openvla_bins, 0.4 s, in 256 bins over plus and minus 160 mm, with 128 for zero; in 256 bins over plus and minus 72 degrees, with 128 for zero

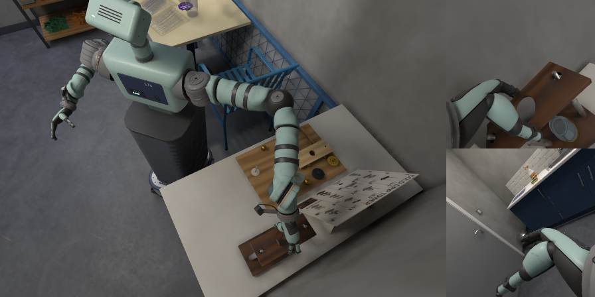R -705 -75 1063, 48 82 -31, -86 51 1, 81, tips 13 -10 103, 18 89 104, 3 90 105. L 197 294 787, -5 49 87, -46 -79 42, 75, tips 13 3 104, 18 -85 106, 4 -84 105. Base. Camera 1115, 3 -48 -88

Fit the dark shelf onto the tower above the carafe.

128 128 128 128 128 128 255 128 128 128 128 128 128 128 128 128 128 132 135 128 128 128 191 128 128 128 128 128 128 128 128 128 128 128 128
